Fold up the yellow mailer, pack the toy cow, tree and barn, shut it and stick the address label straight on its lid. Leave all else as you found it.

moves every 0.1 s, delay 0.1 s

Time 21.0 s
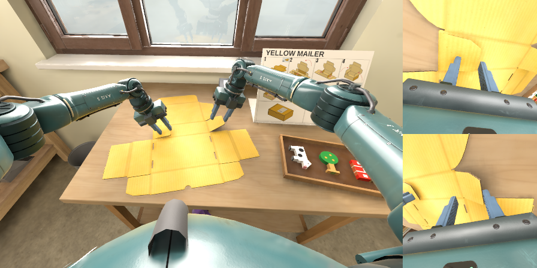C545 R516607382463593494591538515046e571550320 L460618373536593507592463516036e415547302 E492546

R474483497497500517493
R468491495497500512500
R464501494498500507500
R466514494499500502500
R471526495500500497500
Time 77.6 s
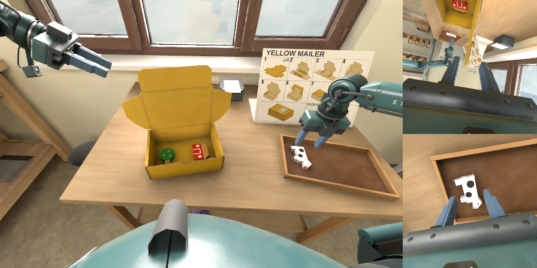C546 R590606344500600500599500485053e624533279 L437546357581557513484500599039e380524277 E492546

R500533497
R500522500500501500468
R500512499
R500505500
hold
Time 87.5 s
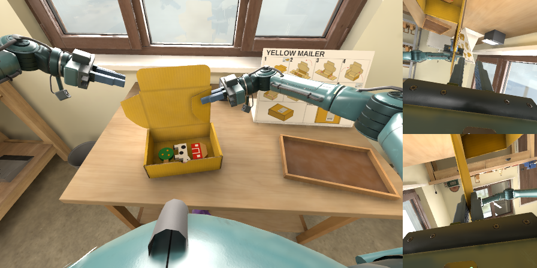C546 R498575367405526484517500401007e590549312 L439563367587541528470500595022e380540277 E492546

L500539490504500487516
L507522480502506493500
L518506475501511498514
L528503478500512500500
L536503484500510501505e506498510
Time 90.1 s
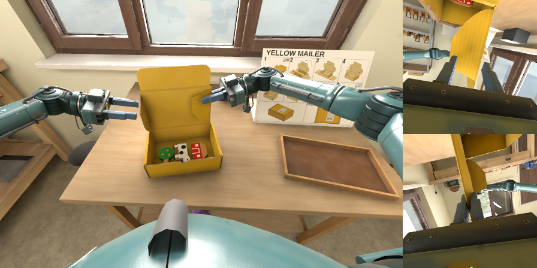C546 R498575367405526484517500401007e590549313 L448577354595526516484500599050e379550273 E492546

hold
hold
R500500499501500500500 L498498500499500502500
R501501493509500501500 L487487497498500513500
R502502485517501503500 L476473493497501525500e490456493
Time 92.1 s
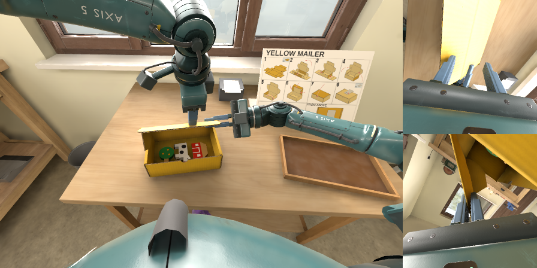C546 R502585347402519502513573433007e608561294 L492568336494595531486468594055e428494293 E492546

R499500500503502501500 L502540488
R499500500503502502500 L501538497501500499500
R499500500503501502500 L500533504503500500493
R499499499503501502500 L499525506508500501500
R500500498504501502500 L498521506514500502485
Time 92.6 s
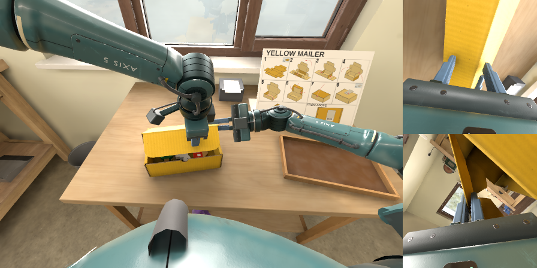C546 R502587347402518504512578439007e609562293 L492583335494594535485465593051e431498297 E492546

R500500497504500502500 L498516505521501503500
R500499498503500502500 L497516505525500504491
R500499498503500503500 L497513504523500504500
R499499498503500503500 L497512502518500503495
R500500497504500503500 L497512500511500502500
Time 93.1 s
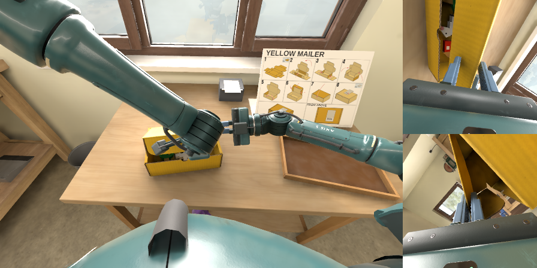C546 R502589346402517506511584446007e609565291 L492587337489572569489431571034e442496296 E492546

R500501496505500503500 L498513498
R500503495507499503500 L499514496498500500500e497514507
R500505495510499503500e499517490 L499516494495500500500e491516509
R500508494512499504500e497522486 L499518493490500499500
R501508495512499504500e495523486 L499518493487500498500
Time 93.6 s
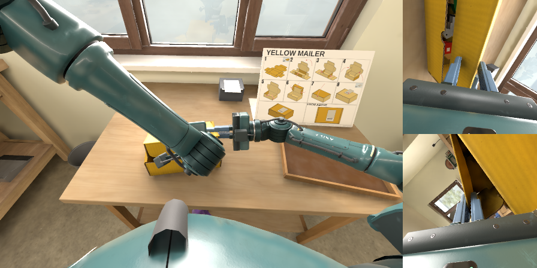C546 R502592343401513509508592462007e609571286 L493592335489570571490428569034e445501299 E492546

R500504496507499503500 L499514495490500498503
R500500498
L498505500498499500496
L498505500
hold
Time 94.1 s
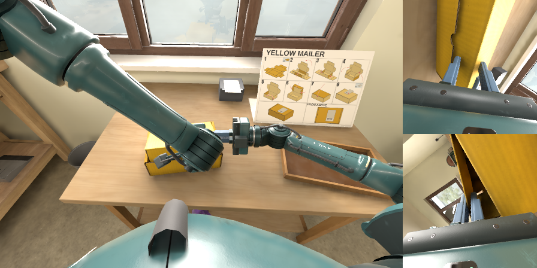C546 R502594343401511510507595468007e608575284 L493594334490574566489433573037e444502299 E492546

hold
R500495500499499502513
R502493500e500503497
R514493499e505504489
R528495497500500501500e510504480 L498504500498500500496
R541495498e514502474 L498504500498500500509
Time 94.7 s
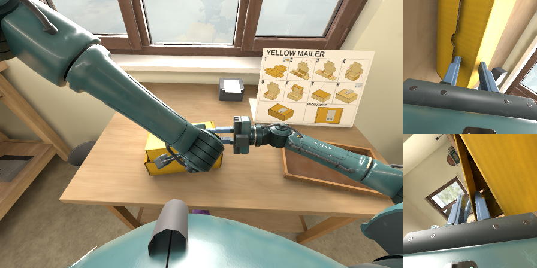C546 R504593342401510509507595468021e609576283 L493595334490574566489433573036e444502299 E492546

R546494499497501501500e515501473 L497505499496499500512
R542491505480505506503e514496479 L499507500489500499500
R533489511461508511507 L501508501482501498500
R529487515452511513500 L502508499478501497500
R528487516450511513503 L501508497476500496500
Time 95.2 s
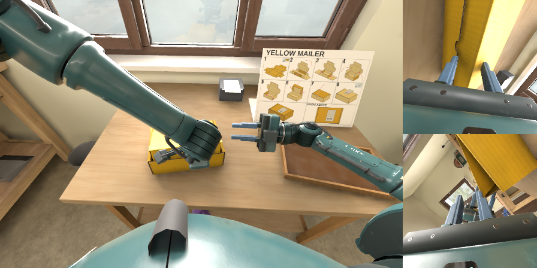C546 R524588344401505514497583444027e616574272 L493597334492583556488444582046e440504300 E492546

R528486516450511513500 L501507496476500496500
R527487517451511514503 L501507496476500496500
R528487517451512513500 L501507497477500497500
R527487516451512513503 L501507498480500497500
R528487516451512513500 L500509499485501498500
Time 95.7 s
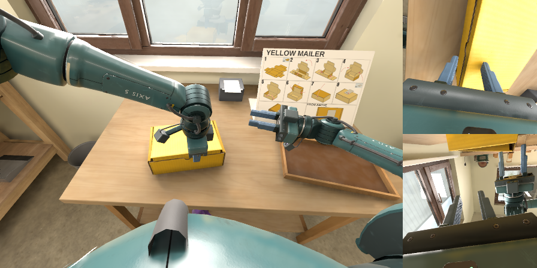C546 R540580353406503534466497406035e624559269 L493601332498599513486487598046e431515303 E492546

R526489514454511513500 L500511499489501498500
R517493510470507508500 L500508500494500499500
R506498504488502503500
hold
hold
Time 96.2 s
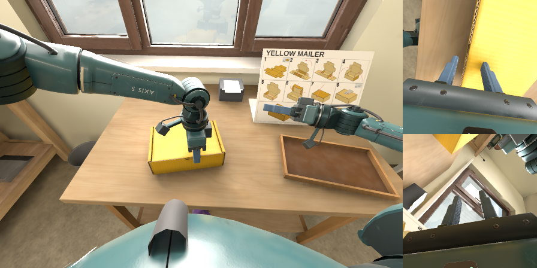C546 R548576358410510542460446426036e627552268 L493603332500600500486500599046e430519304 E492546

hold
R500501503499501501500
R499502508497504503500e499500503
R498504516493507505500e497503507
R496506524489509507500e494507512
R494510531484512510500e491511516
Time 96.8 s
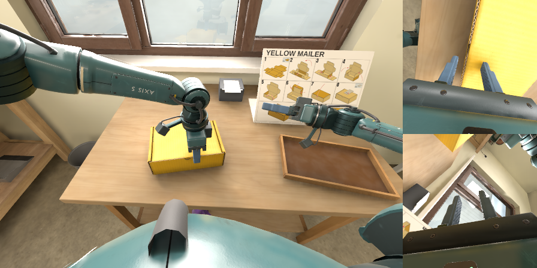C546 R548577361412508546458441431036e626553269 L493603332500600501486499599046e430519304 E492546

R491513537481515512500e488512521
R488517541478516513500e485512525
R485520545475518513500e481511530
R481523545473519513500e478508533
R478524544472519512500
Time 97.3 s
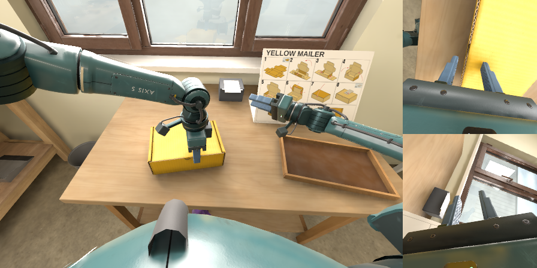C546 R543584380424510564461414468036e619559281 L493603332500600501486499599046e430519304 E492546

R476524542472520511500
R477522539473521508500
R479520536474522506500
R485514533477523503500e466476538
R491509529480525500500e465473534
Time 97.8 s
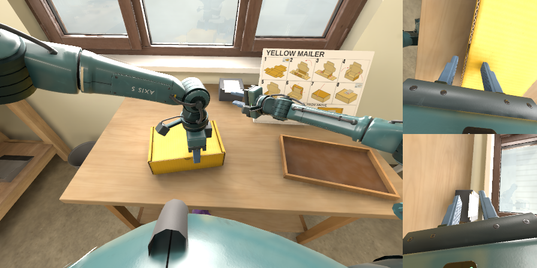C546 R530596403449536579478407529036e601554305 L493603332500600501486499599046e430519304 E492546

R498501527485526498500e465470530
R503494523489526497500e466470525
R508487520493525496500e468471520
R511483516496523496500e471471515 Le501501501
R512482512499519496500e477476511
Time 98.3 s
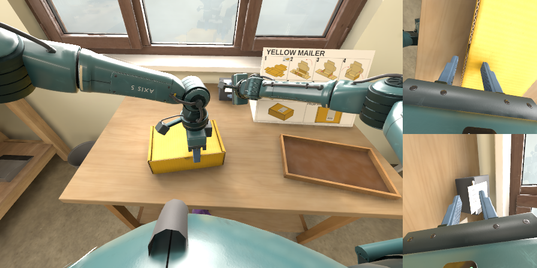C546 R531592415488554584495416553036e584538317 L493602332500600501486499599046e430518304 E492546

R511483509500515497500e481480507
R508488505501511498500e486486505
R504492503501507498500e492492502
R502497501
hold
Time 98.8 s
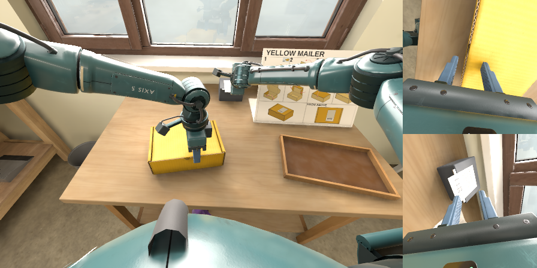C546 R535586418509553584503415553036e578532319 L493603332500600501486499599046e430519304 E492546

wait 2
R499501501
hold
R501511503504500500500 L500491500
R502526505511499500500 L499470500499500500492
R502535508514499500500 L492456508
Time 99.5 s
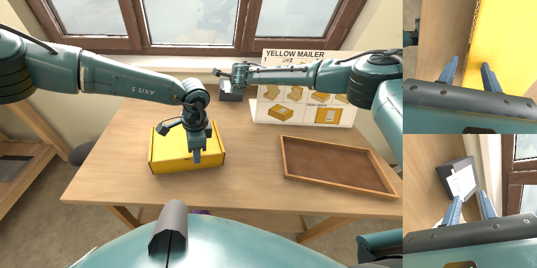C546 R536587419509551586503414551036e578534319 L493602332500600500486500599046e430518304 E492546

R502533511514499500500 L479457518500500500484
R502525516510499500500 L466470530
R502517519504500500464 L457482538500499500483
R501508516501500500500 L453489542
R500503508 L451492542
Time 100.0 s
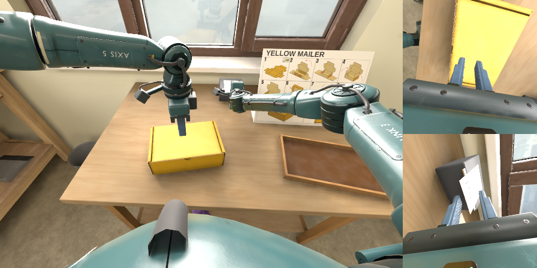C546 R537601427508535594502406534029e570550319 L478584345500600500485500599012e419513300 E492546

L464494531
L483497515
hold
hold
R501503499
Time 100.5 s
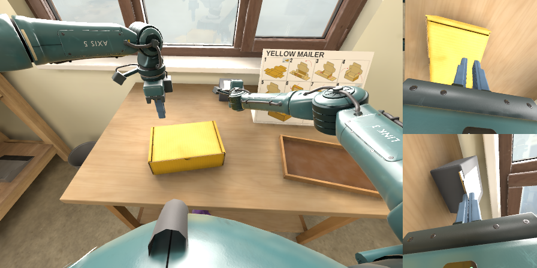C546 R537601428507533594501406533000e569550320 L466582355500600500485500599012e417515300 E492546

R501499499
R501490499
R501477499e508481501
R500466499 Le502496499
R500460500
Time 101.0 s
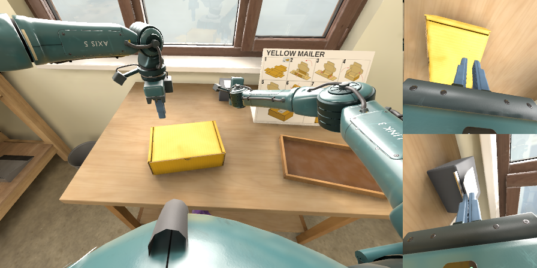C546 R537594428507534594502406534000e572544320 L466582355500600500485500599012e417514300 E492546

R500470500
R500485500
R500498500
hold
hold
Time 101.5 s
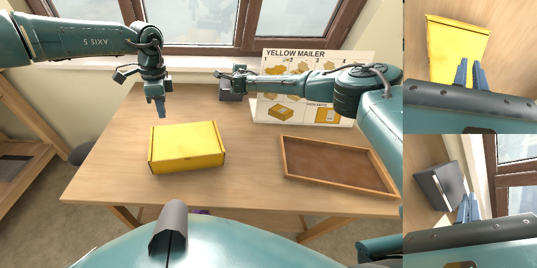C546 R537584428507535594502406535000e575539320 L466582355500600500485500599012e417514300 E492546

R492497487500498500500
R480493466499496502500
R472490450498495502500e522484493 Le500500500
R470492445498496501500e517486494
R469495445499496500500e510491496
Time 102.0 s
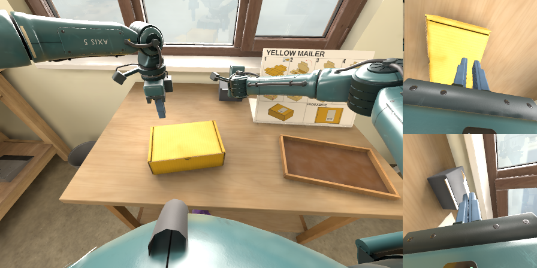C546 R530582416503536593502407536000e581535318 L466582355500600500485500599012e417514300 E492546

R469497445499496500500e507494497
R470499445499496500500e502496499
R470500445499496500500e497498501
R470502446500496499500e492501503
R470502447501496499500e486502506
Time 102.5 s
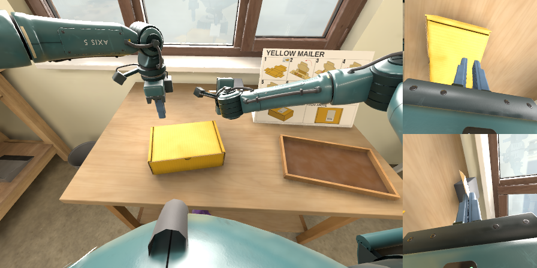C546 R514581387496538593500407538000e584532317 L466582355500600500485500599012e417514300 E492546

R471503448501497499500e482503507
R472503450501498499500
R474507453501498498500
R475504455501498499500
R475506454501498500500e468510507
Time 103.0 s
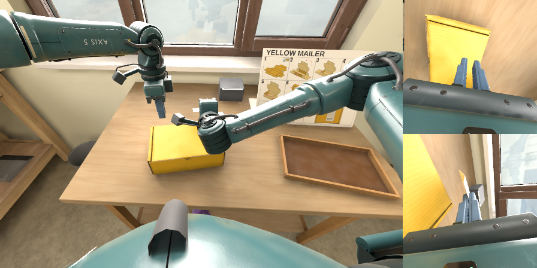C546 R500582361491536593496407536000e574535320 L466582355500600500485500599012e417514300 E492546

R475507455501498500500
R481505466
R491502484
hold
hold
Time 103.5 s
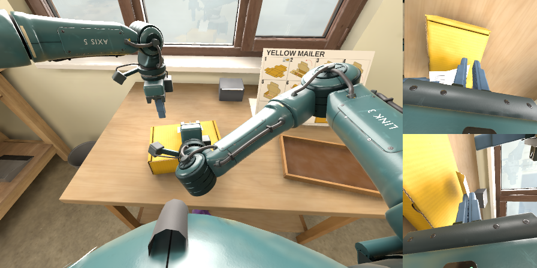C546 R490584343489535593495406534000e559540322 L466582355500600500485500599012e417514300 E492546

R500502500 L503502501
R500511499 L520509503
R500521497 L539517505
R501523496 L547527506
R501520494 L541532505
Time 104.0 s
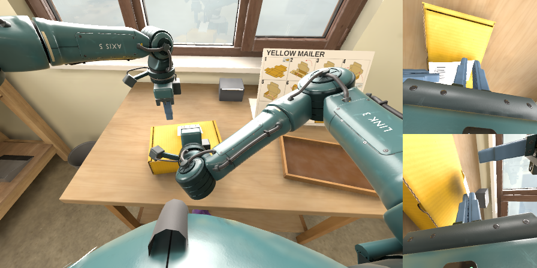C546 R490590342489535593495406534000e558545322 L477587357500600500485500599012e428518304 E492546

R500518494 L524534503
R500517495 L509532501
R500511497e495505499 L500526501
L500521500
L500511500
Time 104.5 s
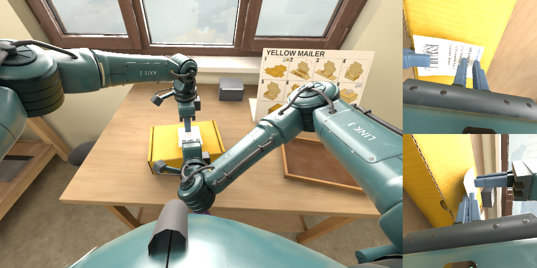C546 R490598340489535593495406534000e557549321 L485601358500600500485500599012e435526306 E492546

R501500500500500500510
R501500500500500500509 L500508500
hold
hold
hold
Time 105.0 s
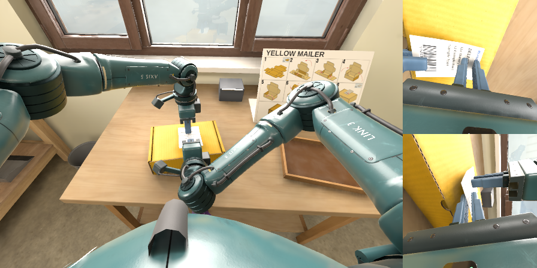C545 R490598340489534593494406534008e556549322 L485602358500600501485499599012e435527307 E492546

hold
hold
hold
hold
R500501501
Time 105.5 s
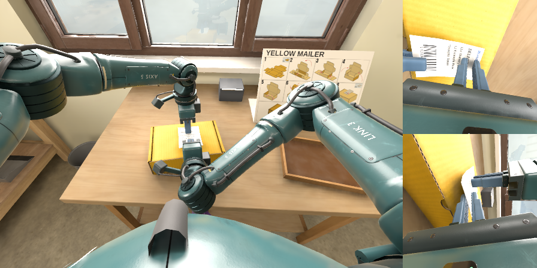C545 R490598340489534593495406534008e557549322 L485602358500600501485499599012e435527306 E492546

hold
hold
R503497484500494500500
R508494471499488500506 L500506499
R518494479492482495500e537472500 L500498496
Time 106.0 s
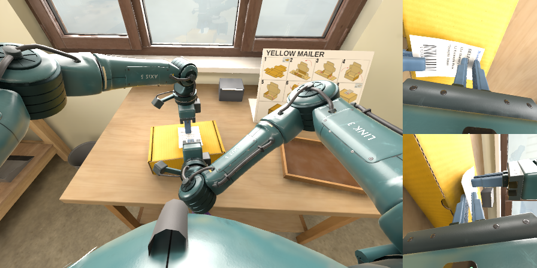C546 R491597336484534592493406534010e559548322 L485602358500600501485499599012e435527306 E492546

R527498497486478489506e558453495 L501489491
R532498505484478488500e575451483 L503490480
R534497505485480491506e581468469 L504498472
R533496505486483497500e581484458 L502511479
R533496506488485502506e576495449 L501516492
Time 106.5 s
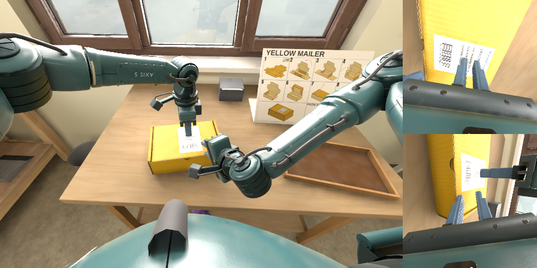C546 R506595334462558572465419547026e596529310 L487600349500600500485500599012e430523305 E492546

R532495506490487507500e568503443 L500512499
R532495507492488511506e556510440 L500506499499500500500
R531493509495490516500e547514439 L501497496
R531491509498491519506e536511442 L501488491
R530490508501492520500 L502489482
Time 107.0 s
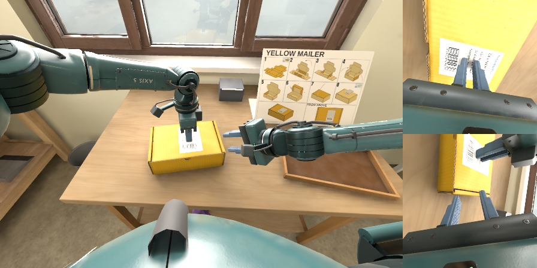C546 R521593337440560554467421551038e620533286 L487602348500600500485500599012e430523305 E492546

R528488509505493520506 L503498474
R528488510509493520500 L503510479
R531488510513493519500e508507480 L501517491
R524491506511495514500e505511485 L501515498e504505502
R511497501
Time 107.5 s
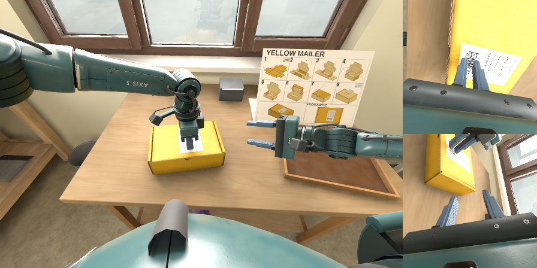C546 R536587342417529549490408538050e628534269 L488603340500600500485500599012e428521304 E492546

hold
R499500501500499500500
hold
hold
L500487499
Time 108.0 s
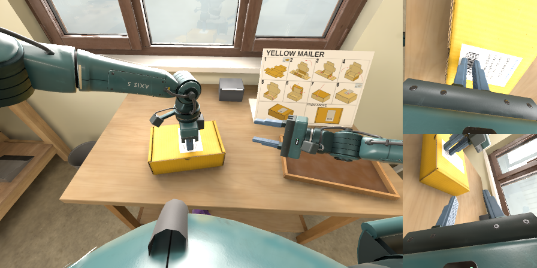C546 R539586342415522547495406534050e629536267 L488603340500600501485499599012e428520304 E492546

L498467499499500500506
L489454499
L477457495500500500516
L465466492
L457475490499500500512
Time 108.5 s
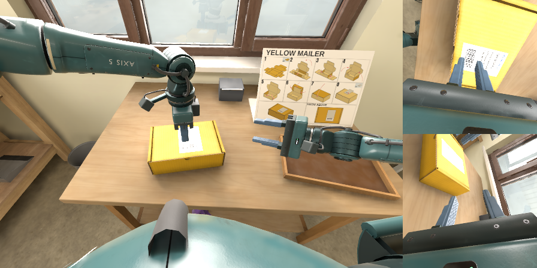C546 R539586342415522547495406534050e629536267 L483587338500600500485500599027e422512301 E492546

L453480489e459487478
L453481490499500500512e461489476
L453481490e462491474
L453482490500500500512e464494472
L452482489
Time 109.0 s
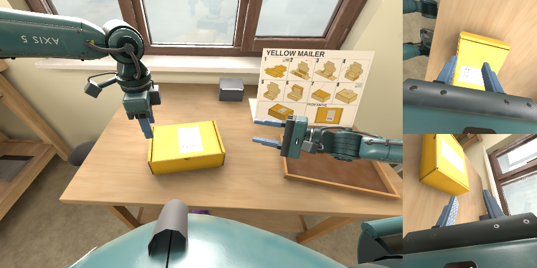C546 R539586342415522547495406534050e629536267 L460576333500600500485500599049e401506289 E492546

L456483490
L472488494
hold
L499500500
hold
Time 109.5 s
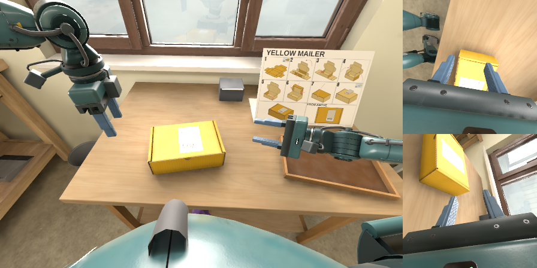C546 R539586342415522547495406534050e629536267 L443569329501600500485500599060e389505278 E492546

hold
hold
hold
hold
hold
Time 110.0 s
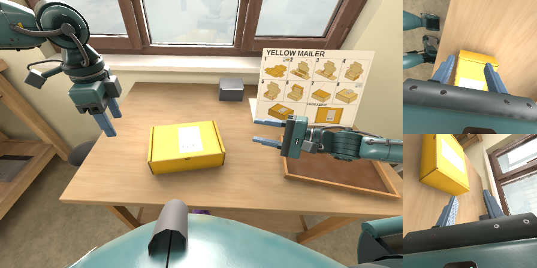C546 R539586342415522547495406534050e629536267 L443569329500600500485500599060e389505278 E492546

hold
hold
hold
hold
hold
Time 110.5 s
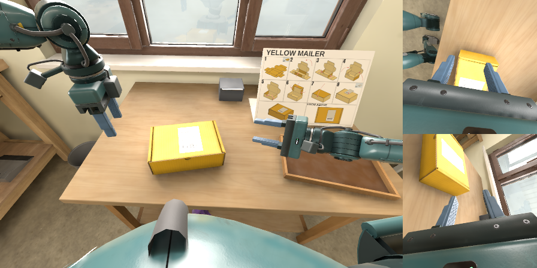C546 R539586342415522547494406534050e629536267 L443569329500600500485500599060e389505278 E492546

done
